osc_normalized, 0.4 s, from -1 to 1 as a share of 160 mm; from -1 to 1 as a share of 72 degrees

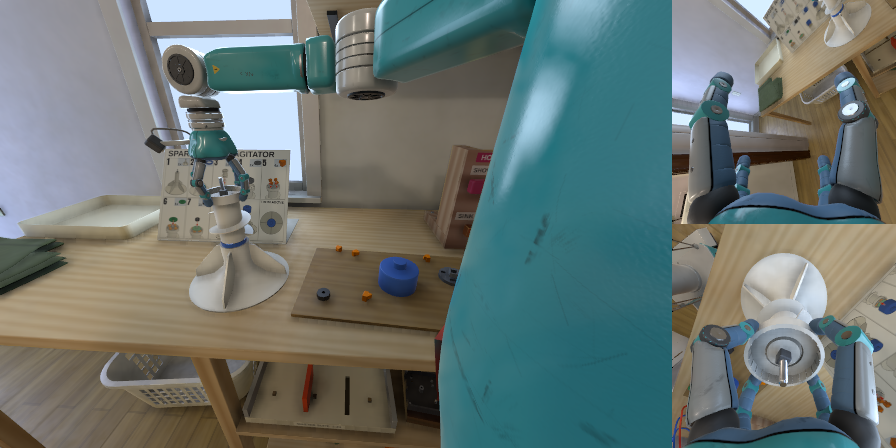R 574 -325 218, -1 -1 -100, 33 -94 1, 73, tips 0 -43 123, 43 0 123, 0 44 123, -43 0 123. L 382 254 457, 70 -53 -48, -66 -74 -15, 126, tips 0 73 123, 73 0 123, 0 -73 123, -73 0 123. Base. Head -57 26. Camera 126 -77 367, 50 -75 -43, -83 -55 0

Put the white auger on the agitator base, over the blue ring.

[-0.004, -0.003, -0.003, 0.000, 0.000, 0.000, -0.30, 0.000, -0.120, 0.018, 0.172, 0.000, 0.031, 0.000, 0.170, 0.031, -0.171, 0.000, 0.031, 0.000, 0.000, 0.000, 0.000, 0.000, 0.000, -1.00, 0.000, 0.000, 0.000, 0.000, 0.000, 0.000, 0.000, 0.000, 0.000, 0.000, 0.000, 0.000, 0.000, 0.000, 0.000, 0.000, 0.000]
